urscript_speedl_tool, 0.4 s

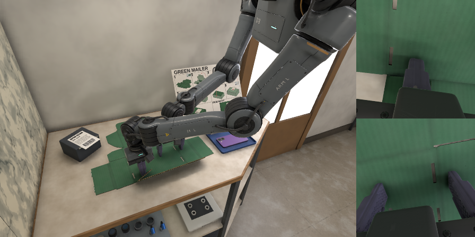R -19 634 692, -4 100 7, 89 0 45, 94. L -125 630 559, 8 100 -3, 89 -6 45, 0. Base. Camera 1449, 1 56 83, 100 -3 0

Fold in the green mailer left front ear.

speedl(in_tool([0.000, 0.000, 0.000, 0.00, 0.00, 0.00]), a=5) # right
rq_move(0) # right
speedl(in_tool([0.059, 0.003, -0.010, 0.00, 0.00, 0.00]), a=5) # left
rq_move(255) # left
set_base([0.000, 0.000, 0.000])
